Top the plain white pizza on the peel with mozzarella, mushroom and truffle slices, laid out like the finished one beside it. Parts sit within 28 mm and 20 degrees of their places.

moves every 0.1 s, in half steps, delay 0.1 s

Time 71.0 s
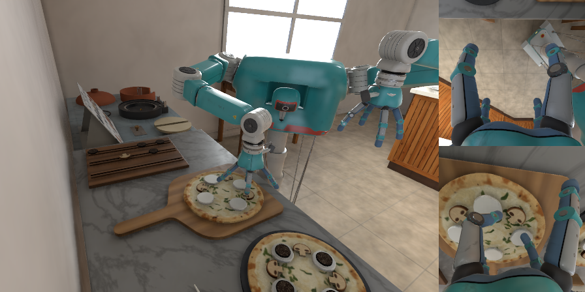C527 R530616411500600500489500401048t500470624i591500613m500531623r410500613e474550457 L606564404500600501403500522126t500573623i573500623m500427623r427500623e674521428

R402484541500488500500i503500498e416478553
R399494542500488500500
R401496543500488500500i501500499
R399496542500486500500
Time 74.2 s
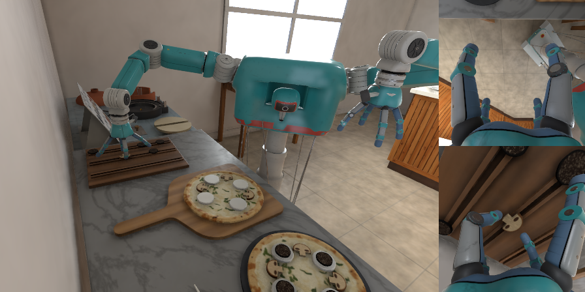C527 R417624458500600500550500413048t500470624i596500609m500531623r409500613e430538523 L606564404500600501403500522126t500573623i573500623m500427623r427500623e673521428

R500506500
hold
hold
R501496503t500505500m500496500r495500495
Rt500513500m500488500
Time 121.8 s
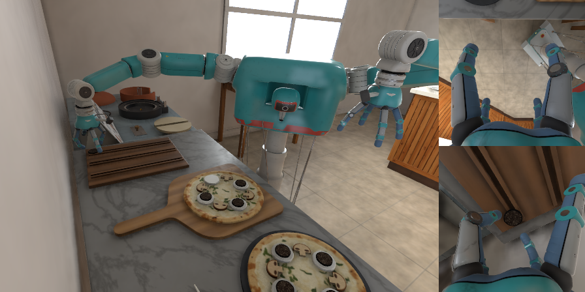C527 R382622465500600500427500432049t500469623i597500608m500531623r407500611e431547515 L606564404500600501403500522126t500573623i573500623m500427623r427500623e674521428

R502516501r498500498
hold
Rr498500498
Rm500499500r495500496
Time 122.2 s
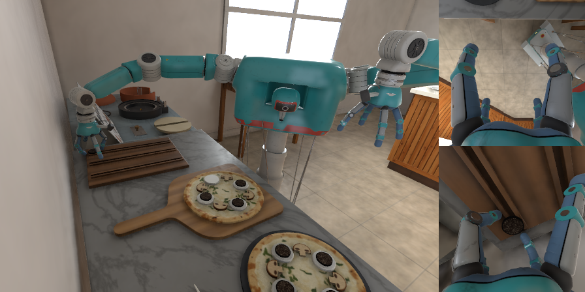C527 R382627465500600500427500432049t500469623i597500608m500531623r408500613e431550514 L606564404500600501403500522126t500573623i573500623m500427623r427500623e674521428

Rt500509500m500491500
Rt500511500m500488500
Rt500512500m500488500
Rt500502500m500496499r499500499
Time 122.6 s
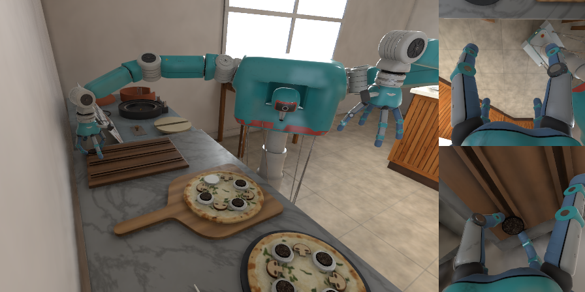C527 R382627465500600500427500432035t500476623i597500608m500524624r405500610e431550514 L606564404500600501403500522126t500573623i573500623m500427623r427500623e674521428

Rt500502498i498500502m500496497r501500501
Ri497500503r502500502
Rt500505498i496500503m500493498r502500502
Rm500494499r502500502
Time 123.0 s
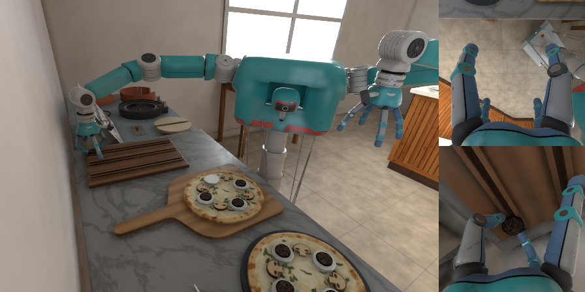C527 R382627465500600500427500432034t500476623i595500610m500523623r406500611e431550514 L606564404500600501403500522126t500573623i573500623m500427623r427500623e674521428

hold
Ri496500503
hold
R501490503
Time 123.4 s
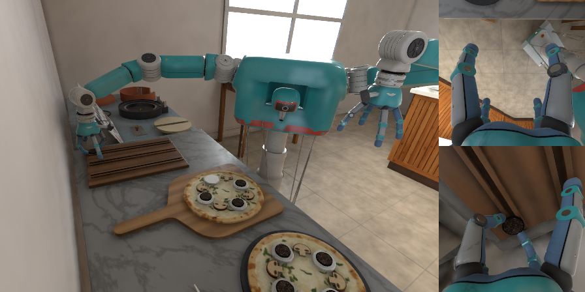C527 R382627465500600500427500432033t500477623i591500613m500523623r407500612e431550514 L606564404500600501403500522126t500573623i573500623m500427623r427500623e674521428

R501480503
R507460499
R518442495e500458518
R546440489
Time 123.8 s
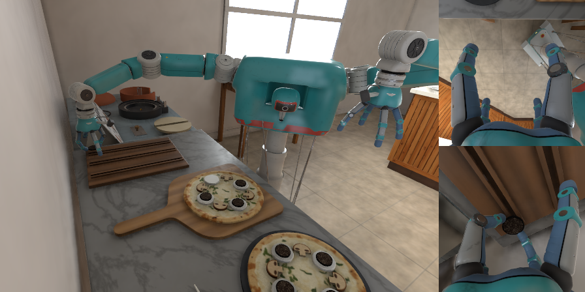C527 R383621464500600500427500432033t500477623i588500615m500523624r407500612e431547516 L606564404500600501403500522126t500573623i573500623m500427623r427500623e674521428

R577452480
R597472474
R603488470
R605496467
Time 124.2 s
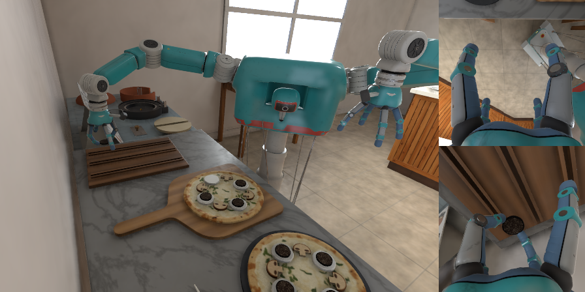C527 R400613459500600500427500432033t500477623i588500615m500523624r407500612e430538522 L606564404500600501403500522126t500573623i573500623m500427623r427500623e673521428

R607498468
R606498469
R606498469e502496477
R607498468
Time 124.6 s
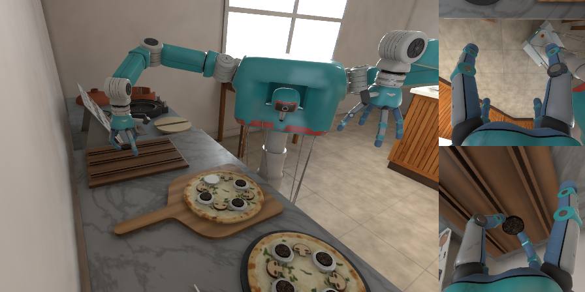C527 R423613452500600500427500432033t500477623i588500615m500523624r407500612e431536522 L606564404500600501403500522126t500573623i573500623m500427623r427500623e673521428

R607498468
R606498469
R604498469
R604498469
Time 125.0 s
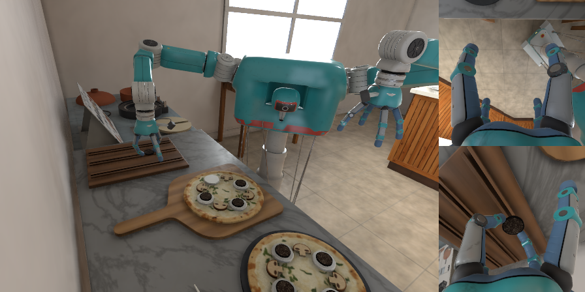C527 R447613445500600500427500432033t500477623i588500615m500523624r407500612e431537515 L606564404500600501403500522126t500573623i573500623m500427623r427500623e673521428

R607498468e516512435
R607498468e523508431
R604498469
R605498471
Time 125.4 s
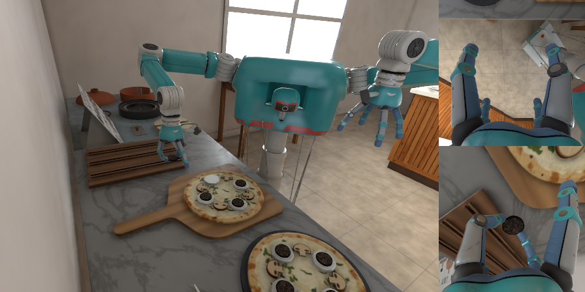C527 R470613437500600500427500432033t500477623i588500615m500523624r407500612e435539501 L606564404500600501403500522126t500573623i573500623m500427623r427500623e673521428

R605494467500500500500
R603500470
R601504471
R581512475
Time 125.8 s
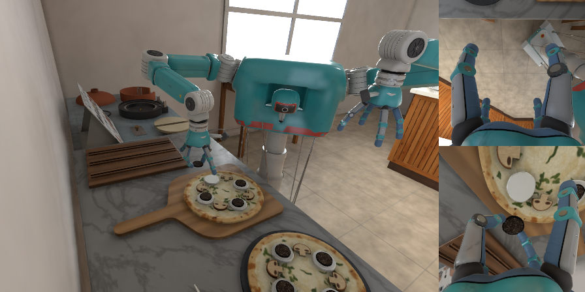C527 R493613431500600500427500432033t500477623i588500615m500523624r407500612e443543485 L606564404500600501403500522126t500573623i573500623m500427623r427500623e673522428

R552520485
R525518494
R509510500
R502504501
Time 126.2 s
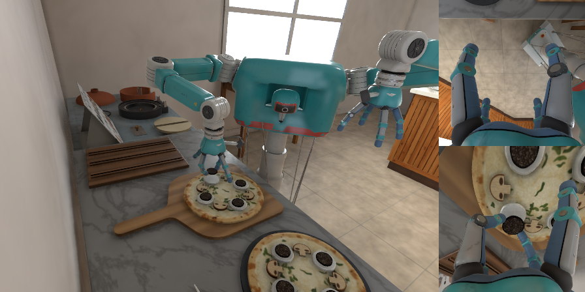C527 R503617427500600500427500432033t500477623i588500615m500523624r407500612e450547476 L606564404500600501403500522126t500573623i573500623m500427623r427500623e673522428

R499500502
hold
hold
R501500503
R499512502
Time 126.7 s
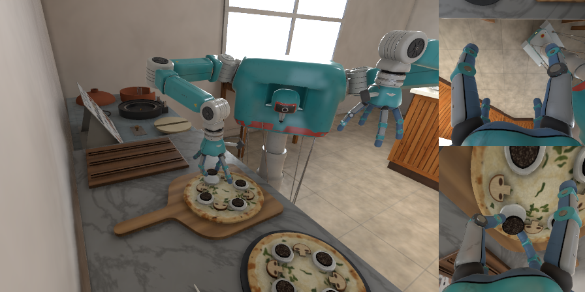C527 R502617427500600500427500432033t500477623i588500615m500523624r407500612e450547476 L606564404500600501403500522126t500573623i573500623m500427623r427500623e673522428

R499522502
R499520502
R499512502t500503499m500495498
R501506503t500501500m500498500
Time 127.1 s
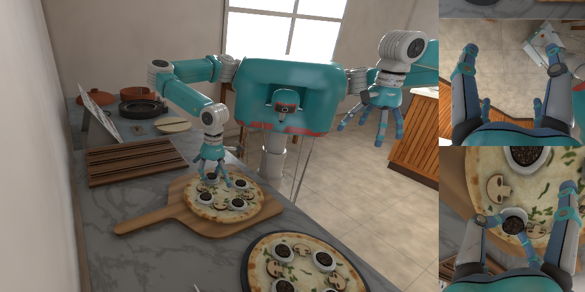C527 R502622427500600500427500432033t500477623i588500615m500523624r407500612e450550475 L606564404500600501403500522126t500573623i573500623m500427623r427500623e673522428

Rt500499500m500501500
Rt500498500m500502500
Rt500497500m500504500
Rt500496500m500505500
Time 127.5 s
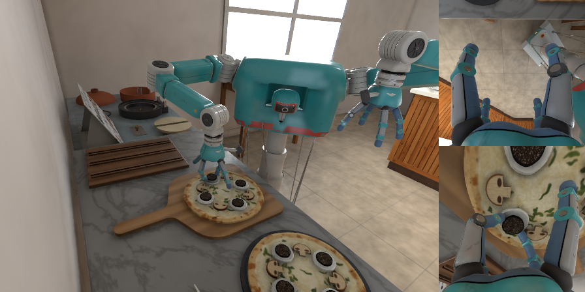C527 R502622427500600500427500432036t500475623i588500615m500524624r407500612e450550475 L606564404500600501403500522126t500573623i573500623m500427623r427500623e673522428

Ri504500497m500505500r498500498
Ri506500496r497500498
Rt500499500i506500495r497500497
Rt500499500i505500496
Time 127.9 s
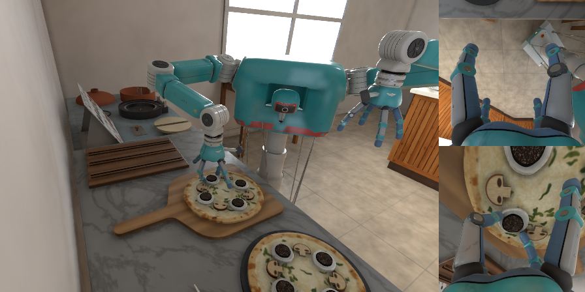C527 R502622427500600500427500432044t500472623i592500612m500529624r405500610e450550475 L606564404500600501403500522126t500573623i573500623m500427623r427500623e673522428

Rr498500498
Rr498500498
R500494500r498500498
R500484500r498500498
R501470503r498500498
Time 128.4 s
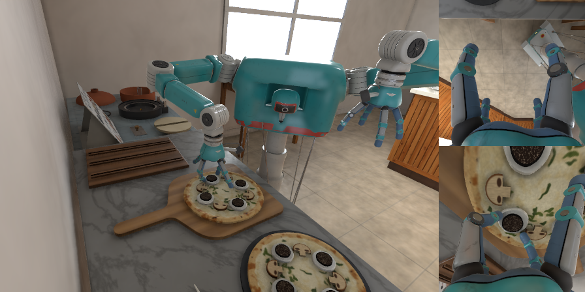C527 R502622427500600500427500432046t500471623i596500609m500530624r408500612e450550475 L606564404500600501403500522126t500573623i573500623m500427623r427500623e673522428

R502448505r498500498
R504428506t500496500m500503500
R511410510t500488500m500511500r498500498
R519402516t500480500m500519500
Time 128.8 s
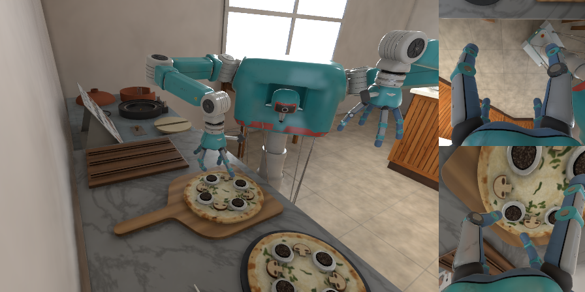C527 R503610428500600500427500432049t500469623i596500609m500531624r409500613e449545476 L606564404500600501403500522126t500573623i573500623m500427623r427500623e673522428

R528400525t500477500m500524500e505448503
R534406530m500518499e512446499
R534426530
R529448527
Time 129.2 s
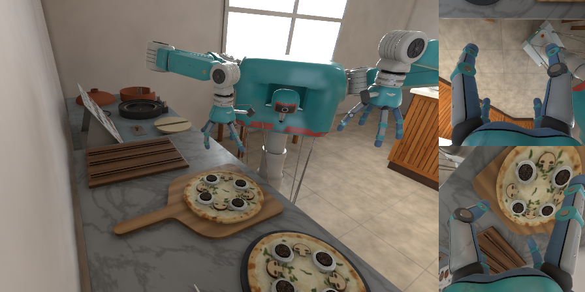C527 R509590433500600500427500432095t500445624i596500609m500554624r410500614e450534477 L606564404500600501403500522126t500573623i573500623m500427623r427500623e673522428

R519466520
R513478511
R506490505
hold
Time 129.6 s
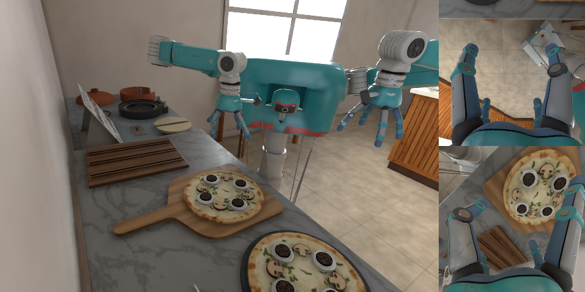C527 R513583436500600500427500432099t500444623i596500609m500556623r410500614e451530477 L606564404500600501403500522126t500573623i573500623m500427623r427500623e673522428

hold
hold
hold
hold
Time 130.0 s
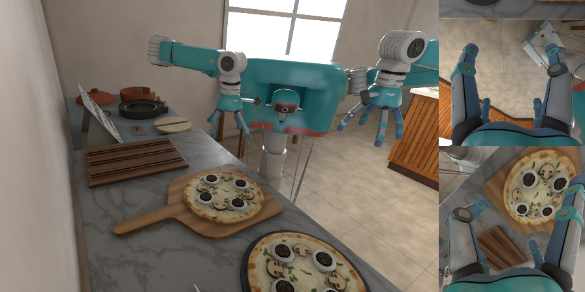C527 R513583436500600500427500432099t500444623i596500609m500556623r410500614e452530477 L606564404500600501403500522126t500573623i573500623m500427623r427500623e673522428

hold
hold
hold
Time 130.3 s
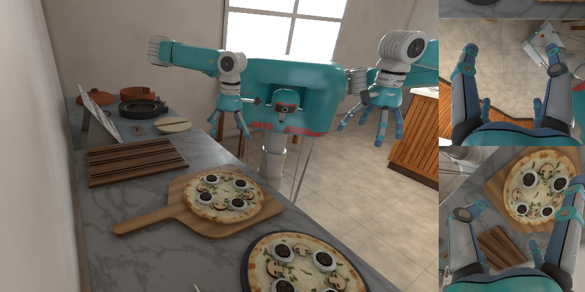C527 R513583436500600500427500432099t500444623i596500609m500556623r410500614e452530477 L606564404500600501403500522126t500573623i573500623m500427623r427500623e673522428

R501496503
done
